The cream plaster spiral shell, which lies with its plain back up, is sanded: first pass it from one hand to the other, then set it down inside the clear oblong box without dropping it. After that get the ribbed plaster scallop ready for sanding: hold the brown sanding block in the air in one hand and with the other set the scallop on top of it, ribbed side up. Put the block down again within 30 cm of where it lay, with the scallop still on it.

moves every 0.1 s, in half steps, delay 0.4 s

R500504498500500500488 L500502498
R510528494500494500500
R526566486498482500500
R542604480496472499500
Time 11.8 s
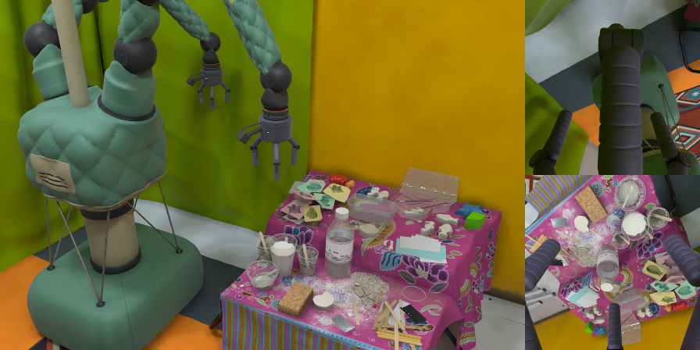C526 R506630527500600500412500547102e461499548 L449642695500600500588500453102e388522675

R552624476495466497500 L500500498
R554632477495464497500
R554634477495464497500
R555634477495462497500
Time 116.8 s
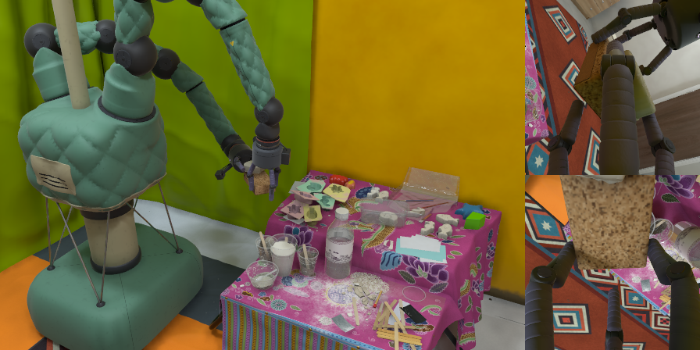C526 R500656549497599510565495576071e461521554 L492656569534500406500400500074e418587631

hold
hold
hold
L499504496
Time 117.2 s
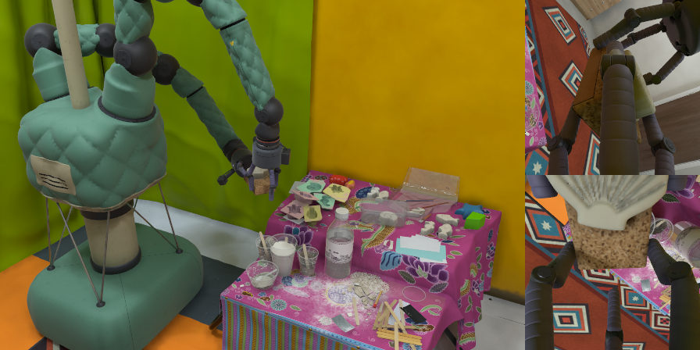C526 R500656549497599510565495576071e461521554 L493657566535500406500400501074e418590628

L499506496
hold
R500502498
hold
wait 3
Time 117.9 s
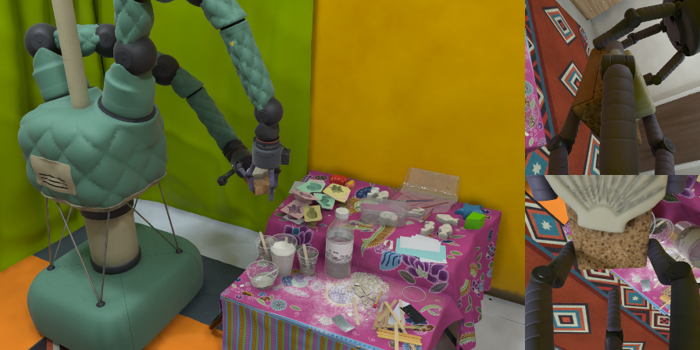C526 R500657549497600509565495576071e461521554 L493657566535499406500400501074e418590628

hold
L500504498
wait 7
L500504498502500499521
hold
hold
hold
hold
hold
L499502504
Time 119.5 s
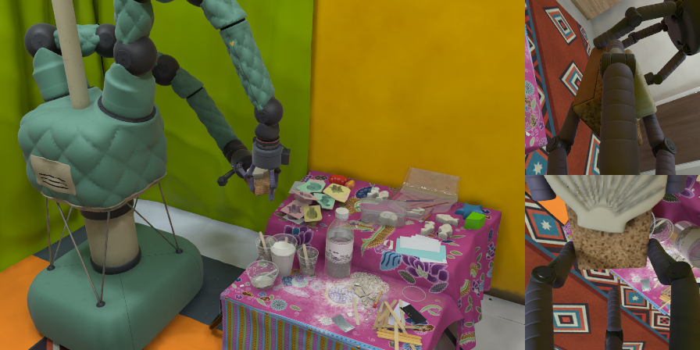C526 R500656549497600509565495576071e461521554 L493658566535500406500400500088e418590628

L488502532
L474502568
L465502596
R501506494502502500500 L460502607
R510528470502514500500 L457504611
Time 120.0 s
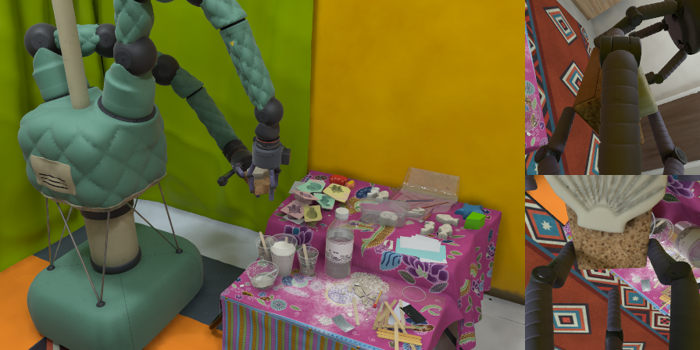C526 R500656549497599510565495576071e461521554 L493658566535500406500400500095e418590629

R517554440502530500500 L458504605
R525576418500542500500 L469502579
R528584406500546500500
R529586402498548500500 L494502517
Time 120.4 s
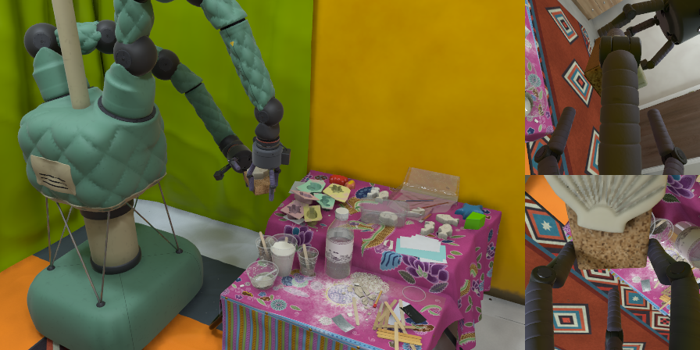C526 R500657548497599510565495576071e461522553 L488658580535500406500400500095e416587641

R530588400500548498500
R527588402500548498500
R529590402500548498500
R529592402498550500500
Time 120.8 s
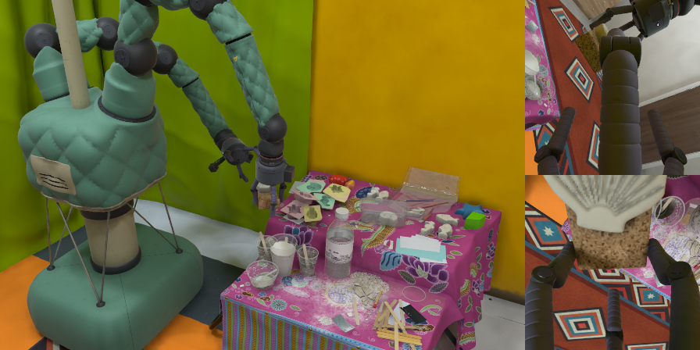C526 R503667536498599511580495560071e468533545 L483658592535500406500400500095e413586649

R529598402498548500500
R528606406498546500500
R524612413499542498500
R520622429499536498500e504628468 Le500502500
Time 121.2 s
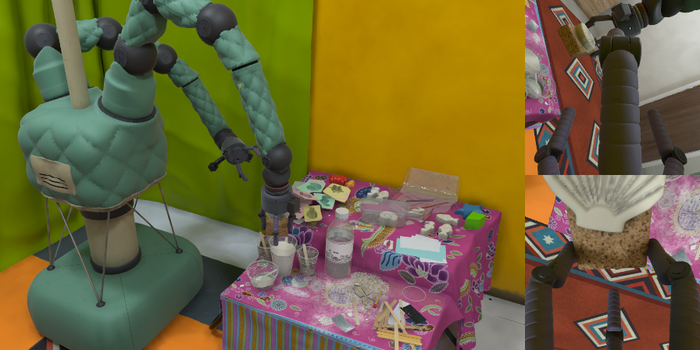C526 R508681521501599511592495538071e472548537 L483658593535500406500400500095e413586649

R516630446499528498500
R511638464500518498500
R508640477500512498500
R503622488
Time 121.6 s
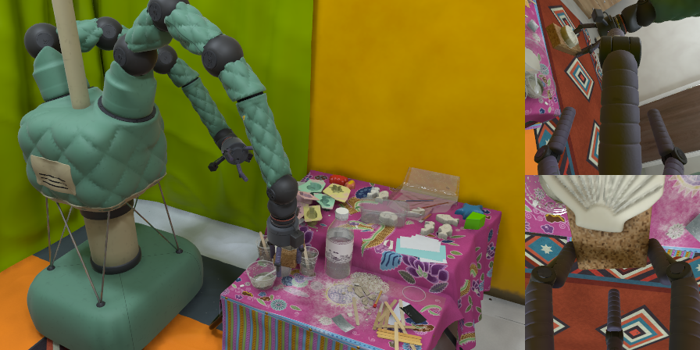C526 R512697507503599510599495514071e474566529 L483658593535500406500400500095e413586649

R503596497
R502560499
R502534500
hold
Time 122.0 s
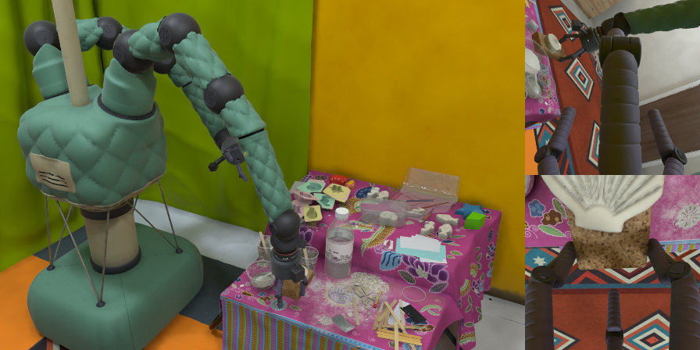C526 R514718501504599510600495503071e473589527 L483658592535500406500400500095e413586649

hold
hold
hold
hold
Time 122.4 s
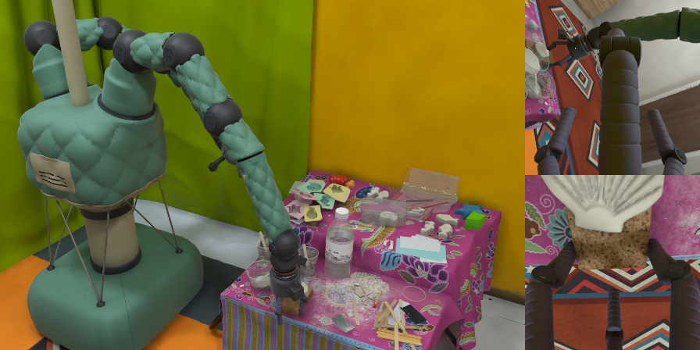C526 R514727501505599510600495503071e472597527 L483658593535500406500400500095e413586649

hold
hold
hold
hold
R500504498500500500518
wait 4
R500504500
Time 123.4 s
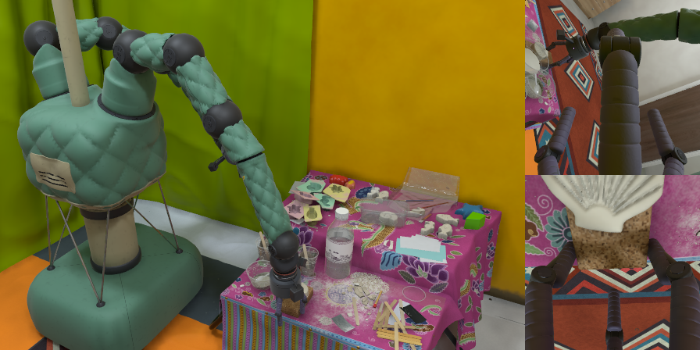C526 R514727501505599509600494503072e472597527 L483658593535500406500400500095e413586649

R500482500
R500440500
R500398498
R501372496
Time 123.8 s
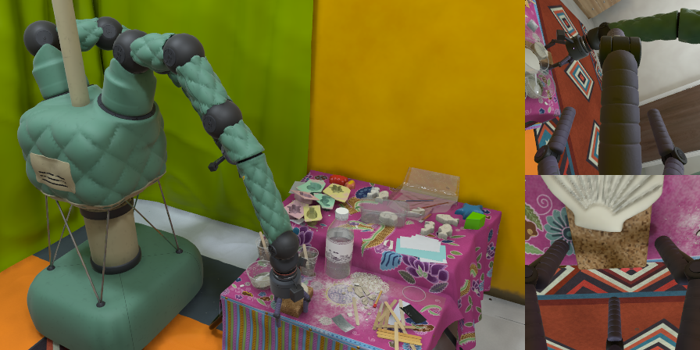C526 R514727501505599509600494503090e472597527 L483658593535500406500400500095e413586649

R497364495
R498362493e494360509
R495384495
R497424497
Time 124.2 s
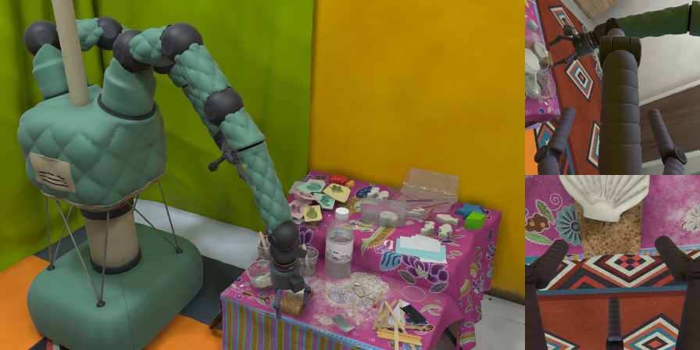C526 R514715501506599509600494503090e474583527 L483658592535500406500400500095e413586649

hold
hold
hold
hold
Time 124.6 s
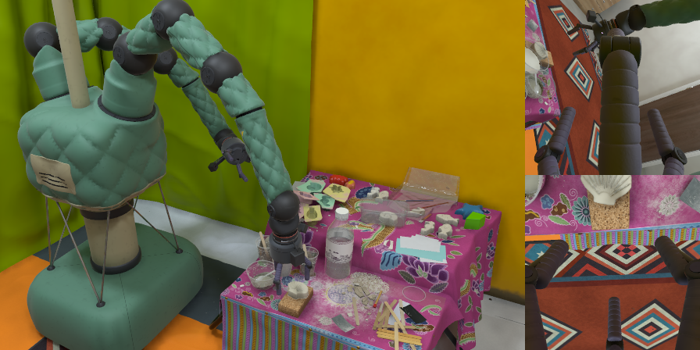C526 R513696500506599509600494503089e473565527 L483658592535500406500400500095e413586649

hold
hold
hold
hold
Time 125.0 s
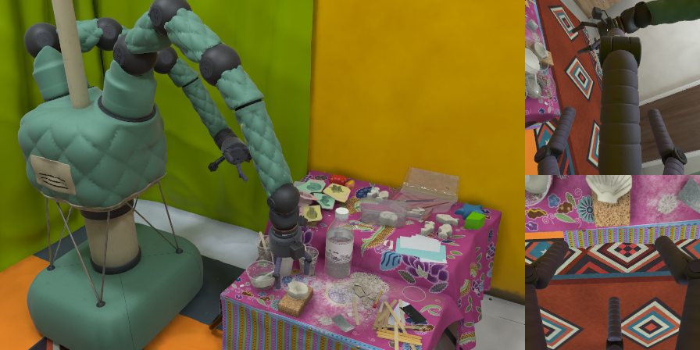C526 R513694500505599509600494503089e473563528 L483658592535500406500400500095e413586649

hold
hold
hold
hold
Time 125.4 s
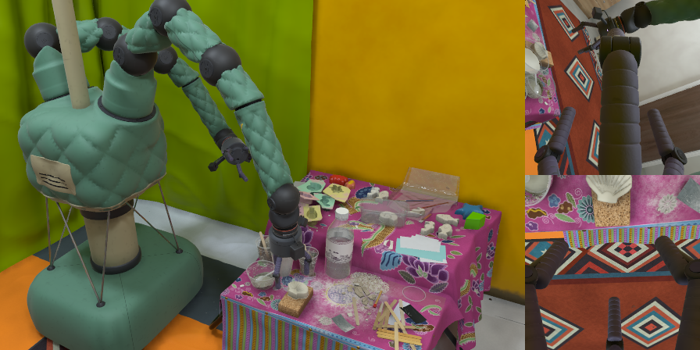C526 R513694500505599510600494503089e473563527 L483658593535500406500400500095e413586649

hold
hold
hold
hold
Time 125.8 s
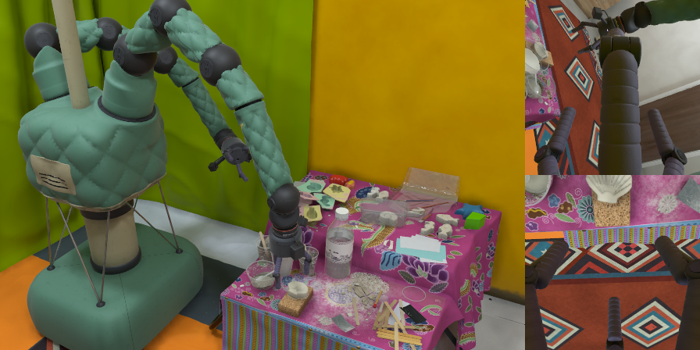C526 R513694500505599510600494503089e473563527 L483658593535500406500400500095e413586649

done
